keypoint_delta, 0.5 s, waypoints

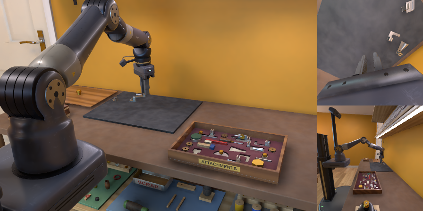R -83 441 1247, 0 100 0, -47 0 88, 21. Base. Camera 515, -2 38 92, 100 6 0

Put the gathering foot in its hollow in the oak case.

R501500499501500500501500500 B500526500
